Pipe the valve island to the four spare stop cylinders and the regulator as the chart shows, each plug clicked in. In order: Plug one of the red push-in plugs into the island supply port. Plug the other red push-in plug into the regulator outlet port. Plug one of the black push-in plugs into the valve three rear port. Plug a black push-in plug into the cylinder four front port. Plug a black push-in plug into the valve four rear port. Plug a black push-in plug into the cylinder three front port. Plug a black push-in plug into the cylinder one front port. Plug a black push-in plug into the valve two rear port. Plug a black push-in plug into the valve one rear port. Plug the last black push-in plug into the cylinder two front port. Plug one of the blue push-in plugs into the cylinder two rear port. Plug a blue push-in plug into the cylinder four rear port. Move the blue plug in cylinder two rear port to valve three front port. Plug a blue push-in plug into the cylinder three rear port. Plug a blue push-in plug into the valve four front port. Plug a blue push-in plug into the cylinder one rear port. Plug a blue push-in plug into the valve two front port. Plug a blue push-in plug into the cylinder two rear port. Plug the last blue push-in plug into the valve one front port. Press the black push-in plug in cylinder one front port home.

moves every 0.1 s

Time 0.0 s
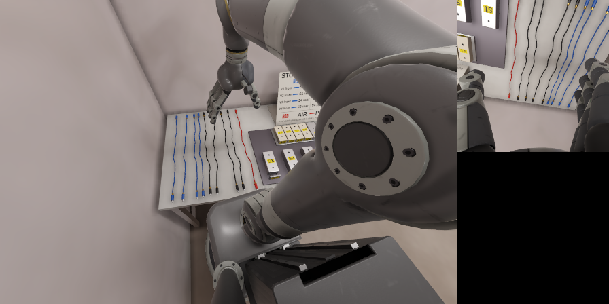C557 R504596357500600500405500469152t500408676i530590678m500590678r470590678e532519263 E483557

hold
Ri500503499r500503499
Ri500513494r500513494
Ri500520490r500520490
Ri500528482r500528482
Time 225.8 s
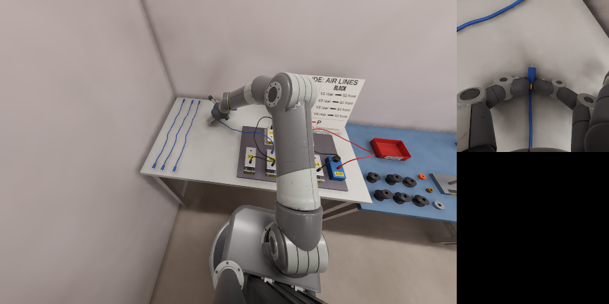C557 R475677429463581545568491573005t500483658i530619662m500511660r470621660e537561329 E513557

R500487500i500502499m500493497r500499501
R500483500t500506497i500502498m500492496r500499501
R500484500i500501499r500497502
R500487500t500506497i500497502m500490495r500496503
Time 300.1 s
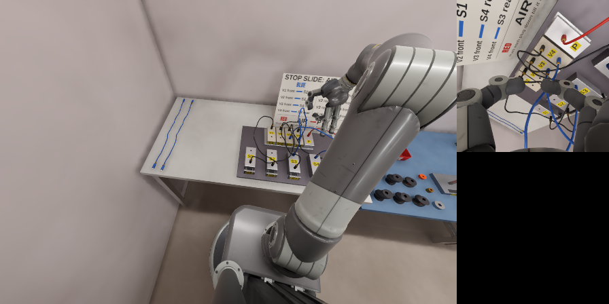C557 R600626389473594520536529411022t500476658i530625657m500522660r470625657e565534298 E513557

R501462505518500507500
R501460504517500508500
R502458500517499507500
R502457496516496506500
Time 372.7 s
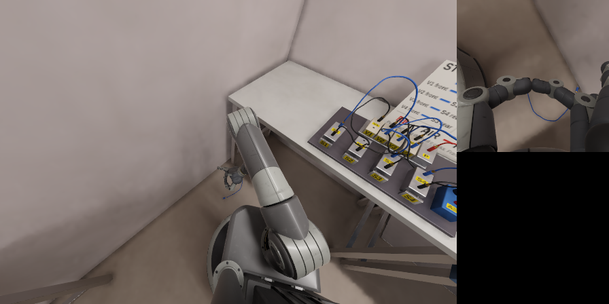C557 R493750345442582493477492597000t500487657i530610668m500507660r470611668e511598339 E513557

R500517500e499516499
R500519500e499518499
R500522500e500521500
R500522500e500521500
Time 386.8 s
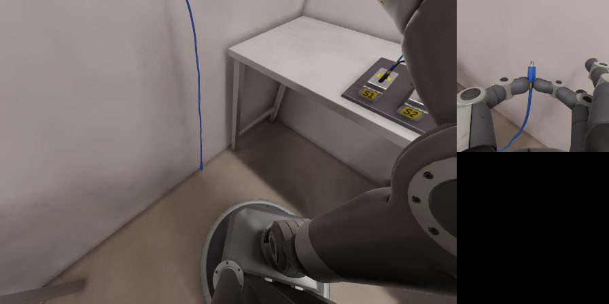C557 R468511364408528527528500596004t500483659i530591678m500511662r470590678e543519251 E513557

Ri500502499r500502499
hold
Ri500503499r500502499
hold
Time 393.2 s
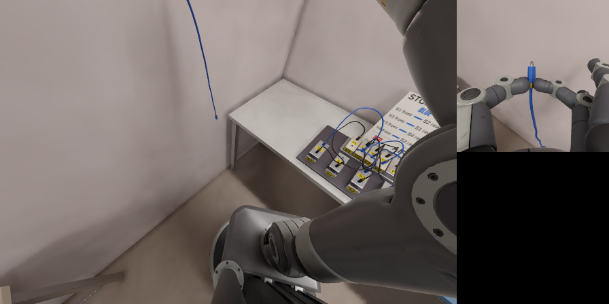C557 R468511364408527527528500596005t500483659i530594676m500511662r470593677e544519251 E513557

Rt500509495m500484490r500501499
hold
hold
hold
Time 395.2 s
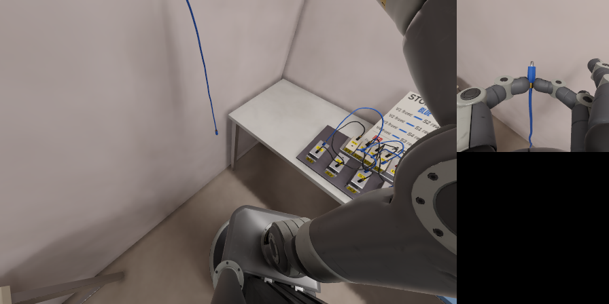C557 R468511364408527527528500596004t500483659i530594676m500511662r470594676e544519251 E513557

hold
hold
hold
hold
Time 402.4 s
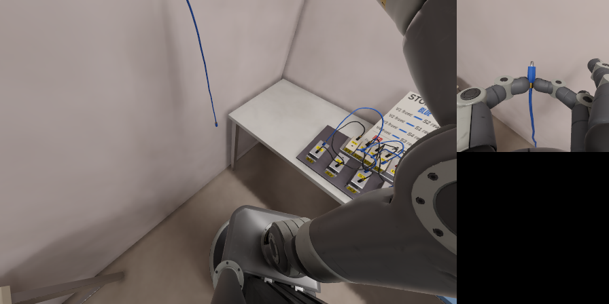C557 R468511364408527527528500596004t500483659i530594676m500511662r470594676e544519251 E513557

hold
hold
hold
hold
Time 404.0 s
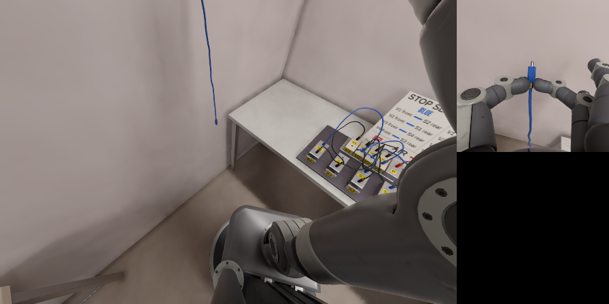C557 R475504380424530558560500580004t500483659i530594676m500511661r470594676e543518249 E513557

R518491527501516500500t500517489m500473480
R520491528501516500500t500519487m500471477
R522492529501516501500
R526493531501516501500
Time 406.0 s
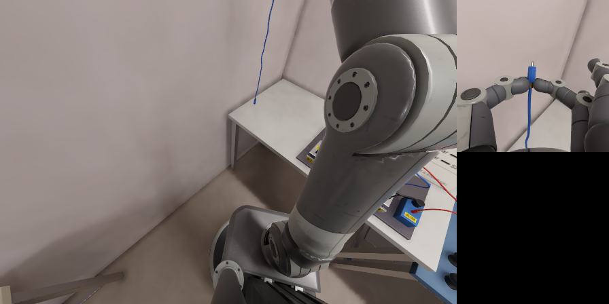C557 R540513439508523597600500492004t500483659i530594676m500511661r470594676e540523277 E513557

R523536501498508500500t500517489m500475482
R521538497497507500500t500519487i500501500m500473479
R520539495497506500500t500516489i500499501m500477483r500498501
R519539496497506501500t500512492i500497501m500482488r500497501
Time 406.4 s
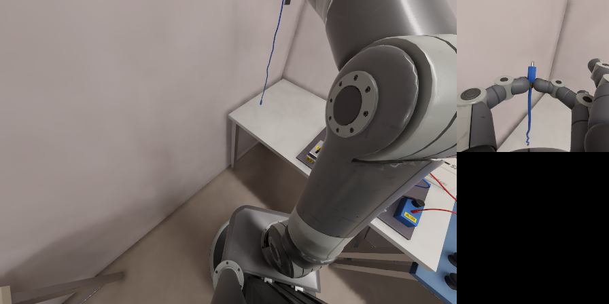C557 R549530438517527595598500482004t500483659i530594677m500511661r470593677e539522274 E513557

R520539497497507501500t500510493i500497501m500485490r500498501
R523538499497507501500i500499500r500500499
R524537501496507501500i500502499r500502499
R527535504496508501500i500503499
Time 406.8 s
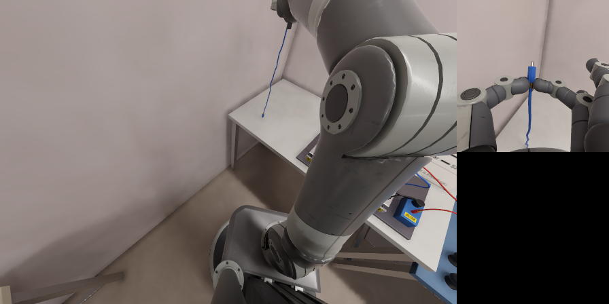C557 R559547438526532591596500472004t500483659i530592677m500511661r470593677e538522275 E513557

R528532507497509501500
R529530509498510500500
R531528511498510500500
R532525514498510501500t500511493m500484490r500501500
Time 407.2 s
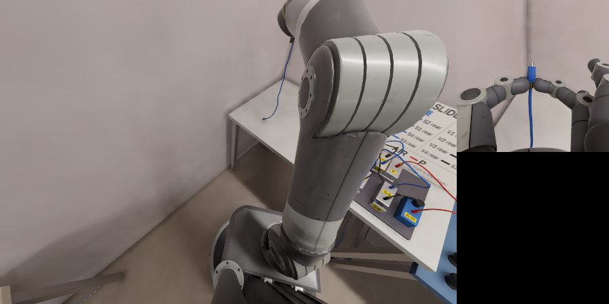C557 R573560442539535585591500459004t500483659i530594676m500511661r470594677e535526284 E513557

R535523516498511501500t500510494m500485491
R535521517498511501500
R534520517498511501500t500512492m500482488
R534521515499510501500t500513491m500480486
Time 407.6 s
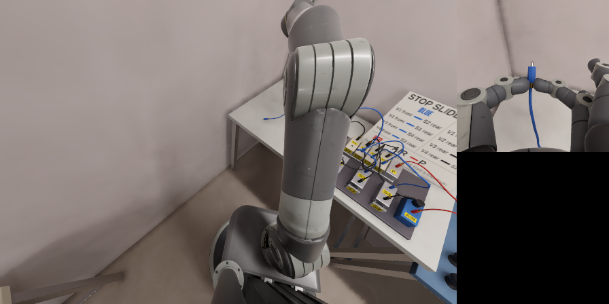C557 R589569450551538577583500444004t500483659i530594676m500511661r470595676e533533298 E513557

R534523514499510501500t500515490m500477484
R534524512498510501500t500517489m500475482
R533526510497509502500t500519487m500472479
R533527508498509502500t500518487m500473480r500499500
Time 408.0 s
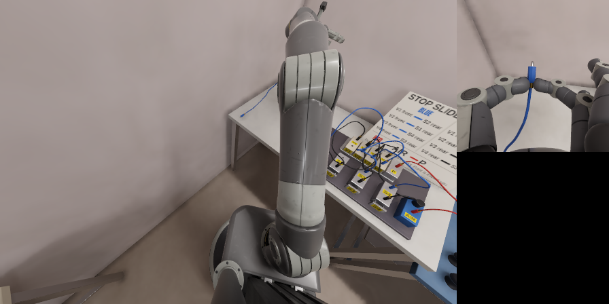C557 R604581455561543567574500433004t500483659i530594676m500511661r470595676e536542311 E513557

R533527507498509502500t500515490i500497501m500478485r500497501
R532528506497508502500t500511492m500483489r500496501
R532530504497508503500t500510494i500498501m500485491r500498501
R532530502498508503500i500501500r500501500
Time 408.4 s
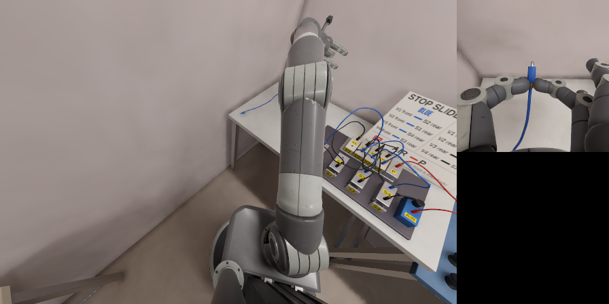C557 R618594457567548557565500424004t500483659i530592677m500511661r470592677e541552322 E513557

R531530502498507503500
R530531501497507503500t500510493r500502499
R530531500497507503500i500501499
R525527500498505503500
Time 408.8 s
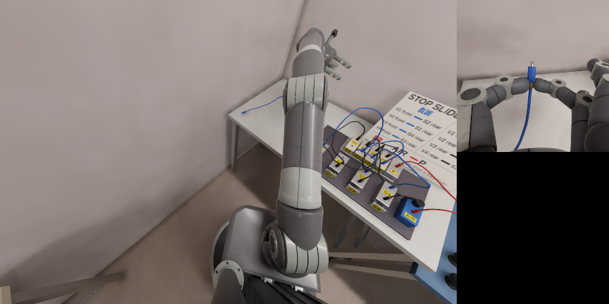C557 R631608457570554547556499417004t500483659i530593677m500511661r470594677e549563330 E513557

R520522499499504503500
R515515498499503502500
R510511499499502501500
R504506500500501501500
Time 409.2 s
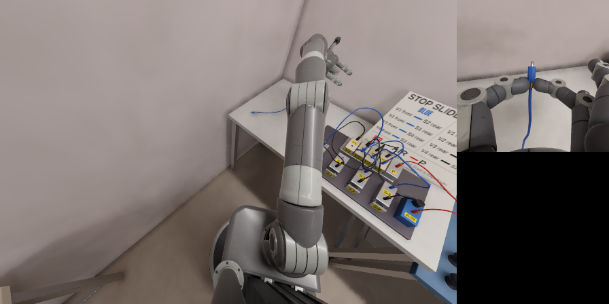C557 R637614457570556544553500415004t500483659i530594676m500511661r470594676e554569334 E513557

R501501500
hold
hold
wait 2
E497500
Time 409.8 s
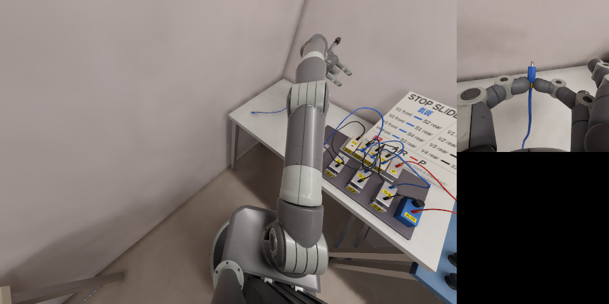C557 R637614457570556544553500415004t500483659i530594676m500511661r470594676e554570334 E513557

E479500
E449500
E416500
E392500
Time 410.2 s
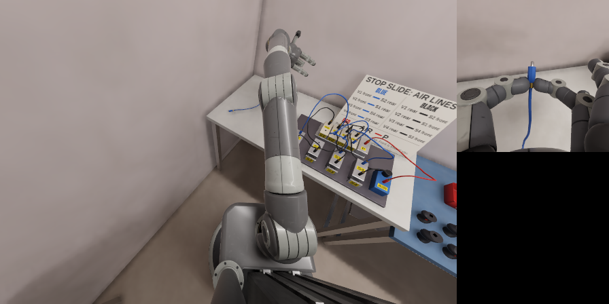C557 R580614483558556559571500430004t500483659i530594676m500511661r470594676e528570344 E499557

E385500
E397500
E426500
hold
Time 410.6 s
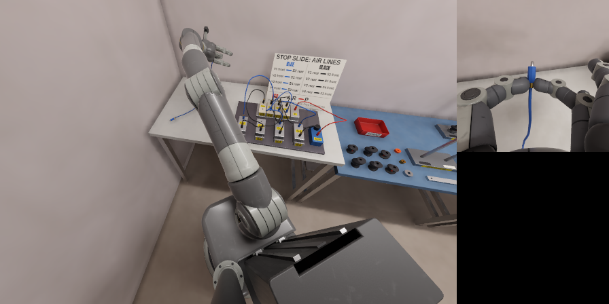C557 R470614493529556577594500465004t500483659i530594676m500511661r470594676e478570345 E475557

hold
hold
hold
hold
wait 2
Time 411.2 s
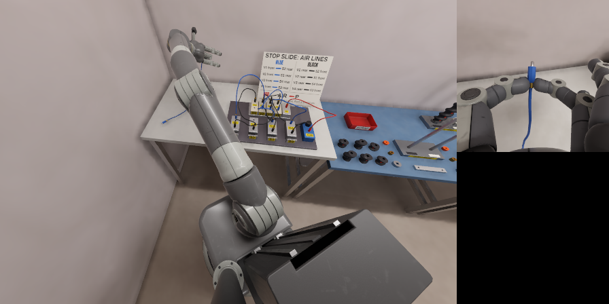C557 R460614492526556578595500468004t500483659i530594676m500511661r470594676e474570344 E473557

R503493497500502500500
R507486493499504500500
R515479484499508500500
R523477476498513500500e501483488
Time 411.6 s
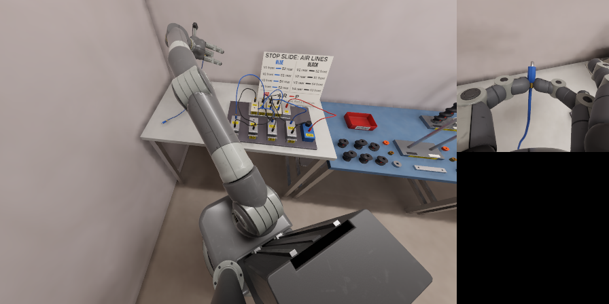C557 R465608487533557575591500460004t500483659i530594676m500511661r470594676e474567342 E473557

R528477469497516501500t500511493m500484490e501482487
R533479467497518501500t500513492m500481488
R535480465497519501500t500514490m500479485
R535481464497520500500t500516489m500476483
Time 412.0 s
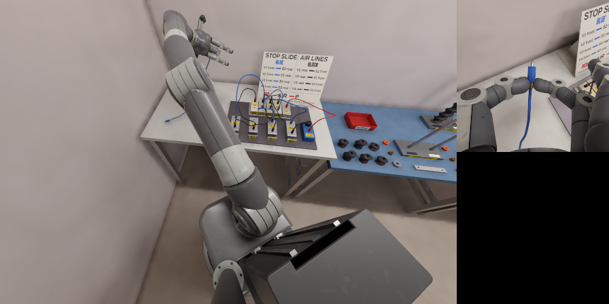C557 R480598473550560562578500437004t500483659i530594676m500511661r470594676e474558336 E473557

R535484464498520500500t500518488m500474481
R535486464498520500500t500519486m500471478
R535487463498519499500
R536488463499519499500
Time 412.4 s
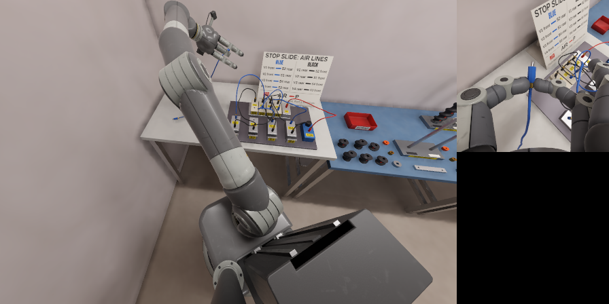C557 R495592456565561545558499419004t500483659i530594676m500511661r470594676e474552330 E473557

R536490463499519499500
R537491462499519498500
R536492462499519498500
R536493462499519498500e504493495
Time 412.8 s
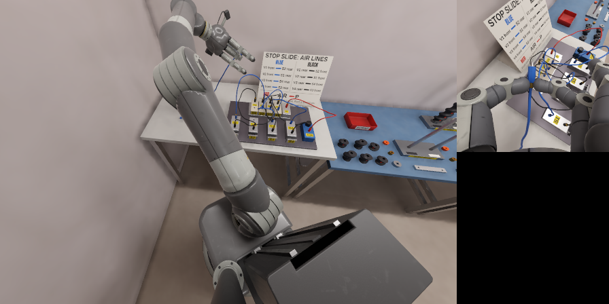C557 R512588440575560526534498406004t500483659i530594676m500511661r470594676e474548325 E473557

R536496462498519499500
R538499462498519500500
R537507463497517504500
R534514465496515508500
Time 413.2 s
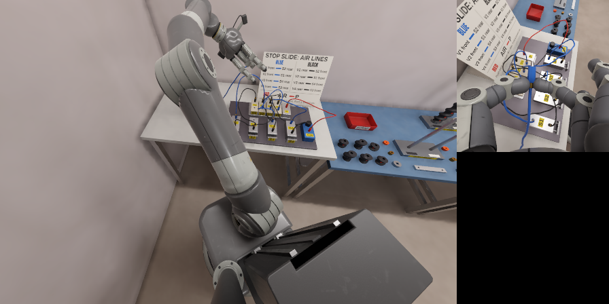C557 R528590423577564505509496401004t500483659i530594676m500511661r470594676e478543321 E473557

R528523471496512513500
R520529480496507516500
R513533488497502518500
R507534494497500519500
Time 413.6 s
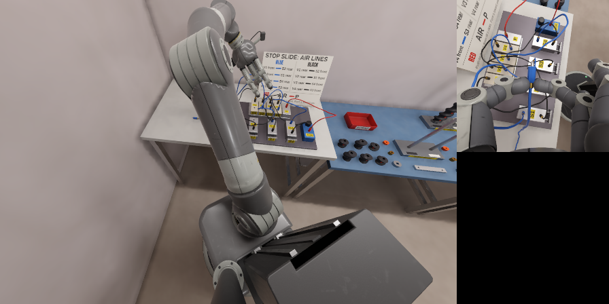C557 R535603415560580495503492400004t500483659i530594676m500511661r470594676e486538320 E473557

R504532497497499519500
R503531499497498519500
R503529498497497519500
R503527498498497519500
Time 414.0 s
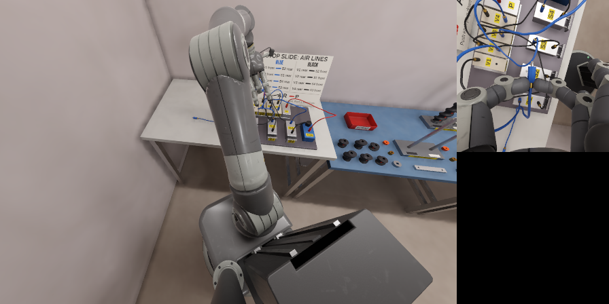C557 R536617414536593491508488401004t500483659i530594676m500511661r470594676e495537323 E473557

R502525499498498519500
R503523499497499519500
R503521500497499520500
R503519500498500520500
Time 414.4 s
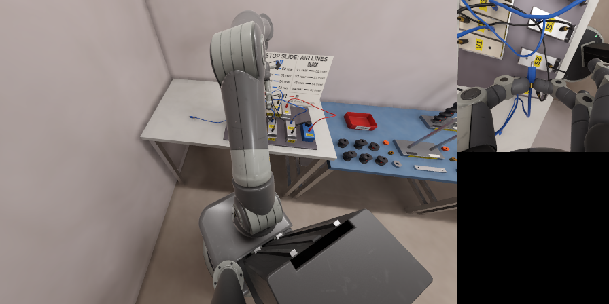C557 R536628414508599487514486402004t500483659i530594676m500511661r470594676e504538329 E473557

R503518500498500519500
R502518500498500519500
R502519500497500519500t500518487m500473481
R501521499498500519500t500519487m500473480
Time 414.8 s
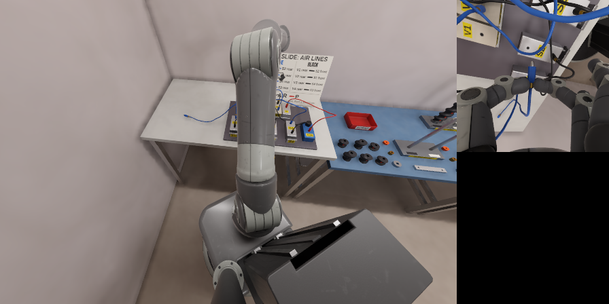C557 R536636414480597483518486403004t500483659i530594676m500511661r470594676e514542336 E473557

R500525499498500519500t500519486m500472479
R500527499498500519500
R500527499498500517500
R499525499498500514500
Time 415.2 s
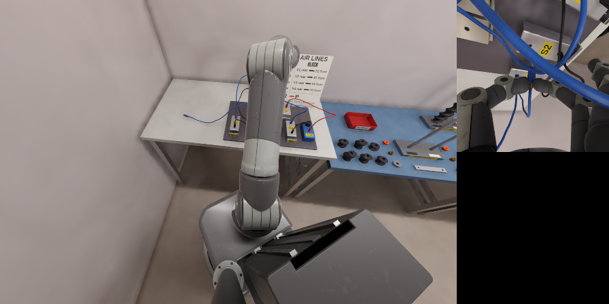C557 R535647413456587479521488403004t500483659i530594676m500511661r470594676e524550344 E473557

R498521498499500511500t500518487m500473481
R498517498499500508500t500517489i500499501m500474482r500499500
R500510499t500514492i500496502m500479487r500496502
Rt500511493m500484490
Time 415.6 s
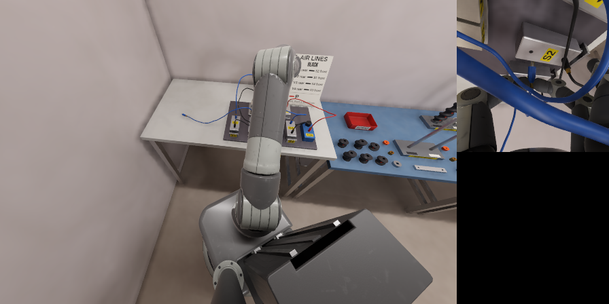C557 R535653413448583478522488403004t500483659i530592677m500511662r470593677e529555348 E473557

Ri500499501r500499501
Ri500501499
Ri500502499r500502499
hold
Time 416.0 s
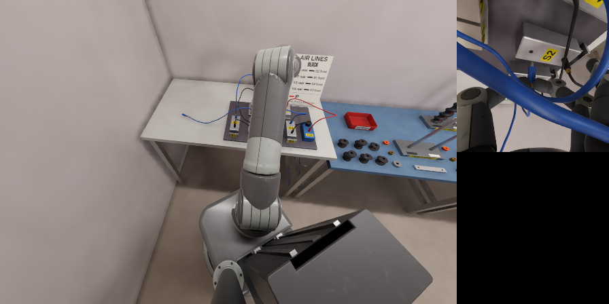C557 R535653413448583478522489403004t500483659i530592677m500511662r470593677e529555348 E473557

hold
R500503500500501501500
R500506500500501502500
R501509500500500503500i500502499r500501499
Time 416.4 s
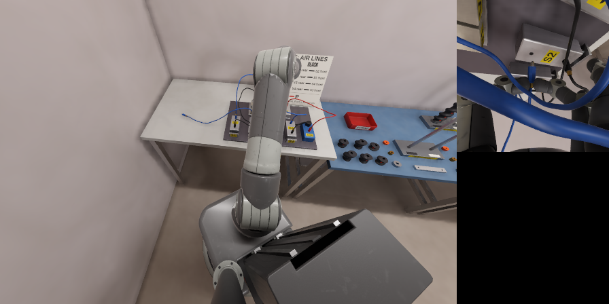C557 R535655413446582479522489403004t500483659i530593677m500511662r470594677e529556348 E473557

R500510500501500503500
R500509500501500502500
R499507500500500501500t500512493m500482489
R498505500t500514492m500480487
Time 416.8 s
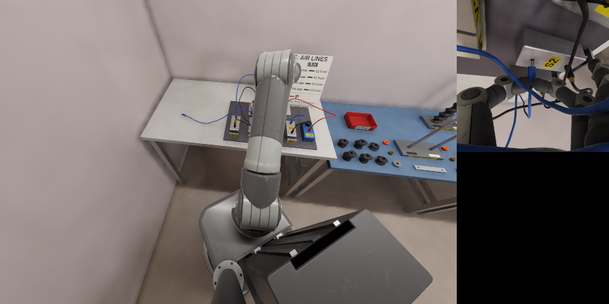C557 R534658413444580479522489403004t500483659i530594676m500511662r470597675e531558350 E473557

R496503499t500515491m500477485e502499499
R496503499t500517489m500475482
R498504499t500519488m500472480
Rt500520486m500470477
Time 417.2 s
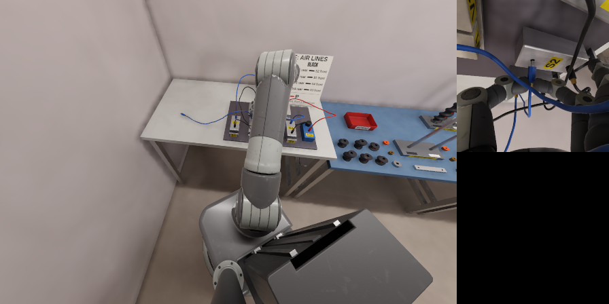C557 R533659413444580479522489403004t500483660i530595676m500511662r470596675e531558350 E473557

R501503500501500499500
R503501500503500495500
R504499500504499491500
R505499500505499489500
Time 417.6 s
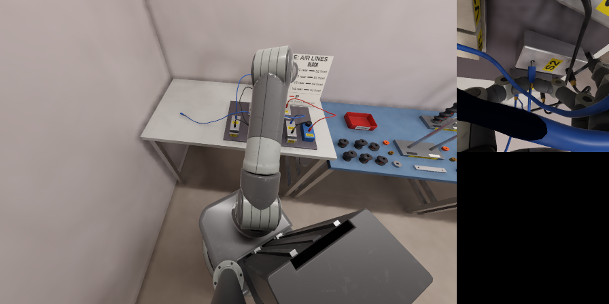C557 R534659413452586482522491403004t500483660i530595676m500511661r470597675e528555348 E473557

R505499500505499488500
R505500499505499488500
R505500499505499488500
R505500500505499488500
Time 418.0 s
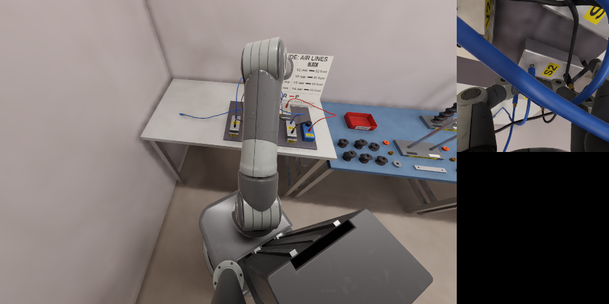C557 R536658413467594487522495403004t500483660i530595676m500511661r470597675e521549343 E473557

R504501499505500488500
R504502499506500488500
R504502499505499489500
R503504499
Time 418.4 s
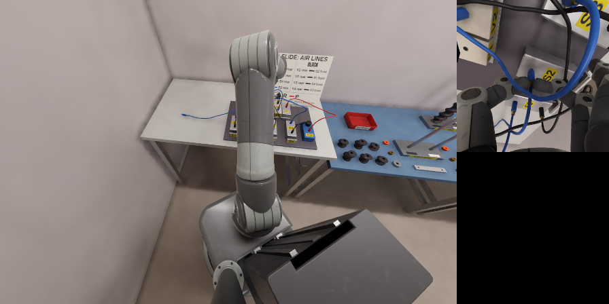C557 R537658413482598494522498403004t500483660i530595676m500511661r470597675e514544338 E473557

R502506500
R503507500501500499500
R503508500
R503509500
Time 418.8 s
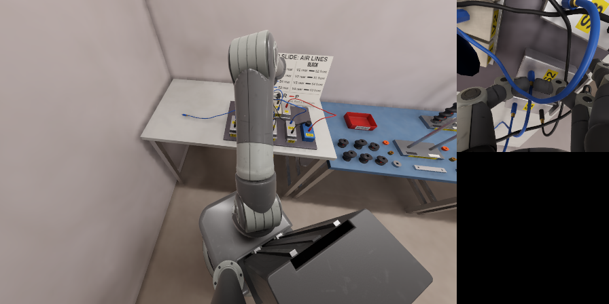C557 R538659413483598494522498402004t500483659i530595676m500511661r470597675e513544338 E473557

R503509500
R501509500
R499507499
hold
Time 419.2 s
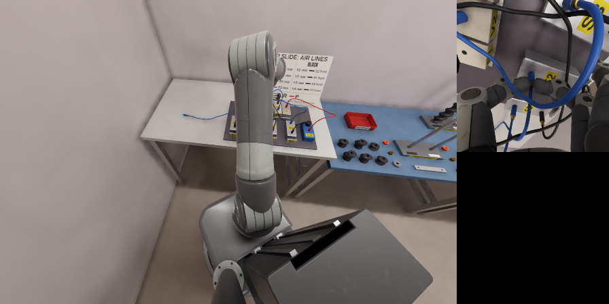C557 R538660413483598494522498402004t500483659i530595676m500511661r470597675e513545339 E473557

hold
hold
hold
R500500500500500500500
hold
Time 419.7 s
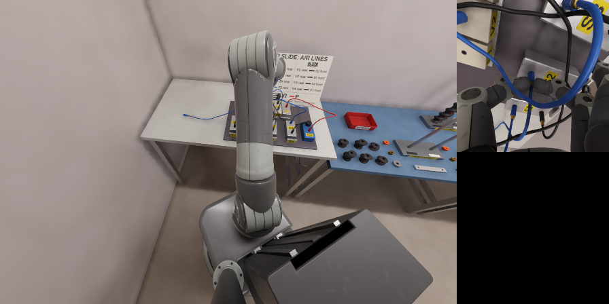C557 R538660413483598494522497402004t500483659i530595676m500511662r470597675e513545338 E473557

hold
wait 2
Rt500516489i500507497m500476483r500505498
Rt500507495i500516491m500491493r500517491
Rt500499498i500522487m500504498r500523486
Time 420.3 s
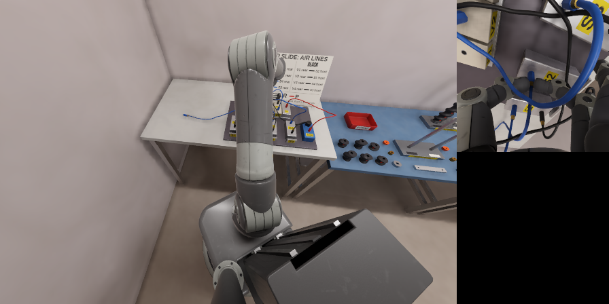C557 R538660413483598494522497402004t500483659i530604671m500511661r470606670e513545338 E473557

Rt500498498m500506498r500521486
Ri500513491m500507499r500518485
Ri500510492m500505500r500515487
Rm500501500r500513488
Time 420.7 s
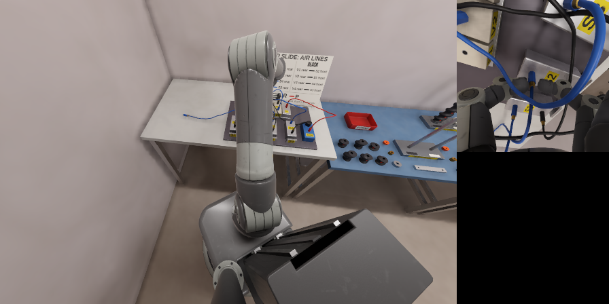C557 R538660413483598494522498402013t500482658i530621660m500517660r470623658e513545338 E473557

Rt500496500m500503500r500511490
R503495499t500494500m500505500
R505489499
R509475500r500506494
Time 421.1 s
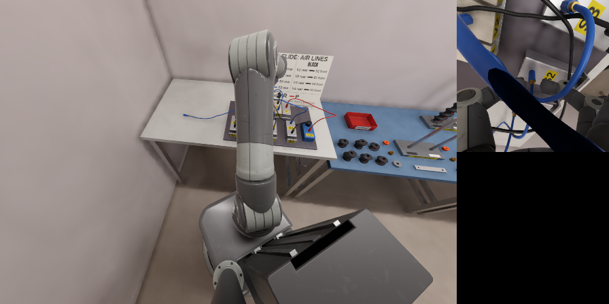C557 R539657413483598494521498402022t500477657i530624657m500522660r470626655e513544338 E473557

R512462501m500501500
R513453501
R512448500
R509446501r500501500
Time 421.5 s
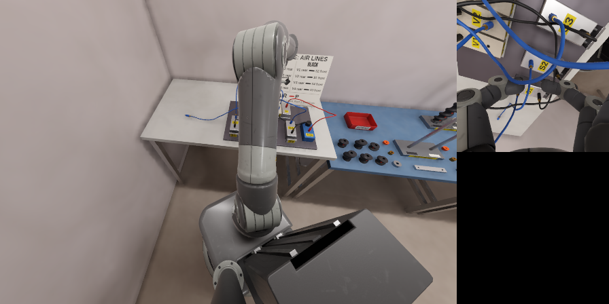C557 R544636414483598495521499402023t500476657i530624657m500522660r470631650e515539332 E473557

R506447501r500495505
R504447501r500494506
R502446501500499500500
R497449502500495498500
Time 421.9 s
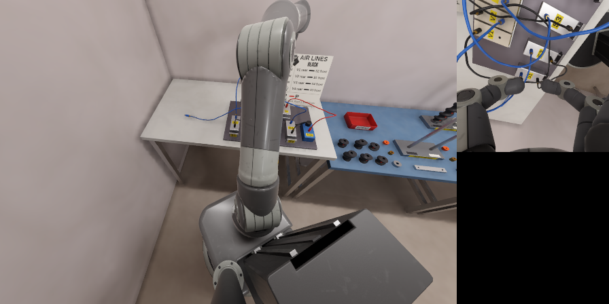C557 R545613414484599495523499403023t500475657i530624657m500522660r470623658e517536328 E473557

R490452503501490497500
R484461504502485496500
R482469504503483496500
R481476504503482496500
